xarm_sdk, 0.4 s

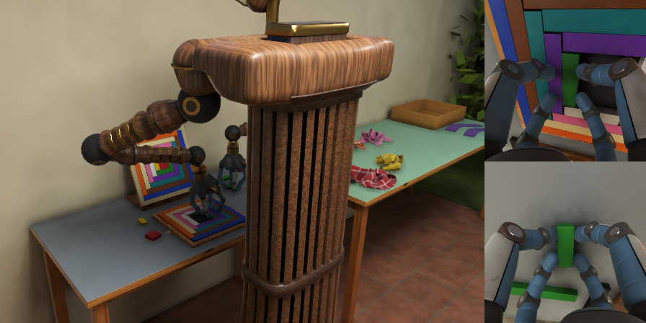R 590 -316 819, 0 0 -100, 57 82 0, 39, tips 0 -29 179, 30 0 179, 0 30 179, -28 0 179. L 429 -50 837, 0 -24 -97, -69 70 -17, 47, tips 0 34 179, 33 0 178, 0 -32 179, -34 2 179. Base. Camera -905 949 1715, 70 -62 -36, -66 -75 1
right.set_servo_cartesian([589.5, -316.4, 819.2, -179.9, -0.2, 145.0])
right.set_gripper_position(169)
right.move_thumb(0.0, -28.5, 179.0)
right.move_index(30.3, -0.2, 178.8)
right.move_middle(0.5, 29.9, 178.7)
right.move_ring(-27.9, -0.5, 178.6)
left.set_servo_cartesian([428.9, -49.6, 836.7, -169.9, -10.0, -136.9])
left.set_gripper_position(205)
left.move_thumb(0.0, 34.4, 179.4)
left.move_index(32.6, -0.5, 178.4)
left.move_middle(0.3, -32.4, 178.6)
left.move_ring(-34.0, 1.6, 179.0)
base.move(0.0, 0.0, 0.0)

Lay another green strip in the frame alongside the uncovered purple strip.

right.set_servo_cartesian([589.4, -317.2, 825.7, -180.0, -0.2, 144.9])
right.set_gripper_position(89)
right.move_thumb(0.0, -24.3, 176.9)
right.move_index(23.9, -0.1, 176.6)
right.move_middle(-0.4, 23.6, 176.6)
right.move_ring(-22.2, -0.4, 176.7)
left.set_servo_cartesian([428.8, -47.3, 840.8, -170.6, -9.4, -136.8])
left.set_gripper_position(198)
left.move_thumb(0.0, 32.9, 178.7)
left.move_index(33.1, -0.5, 178.4)
left.move_middle(0.4, -33.0, 178.7)
left.move_ring(-33.1, -1.5, 179.0)
base.move(0.0, -0.1, 0.0)
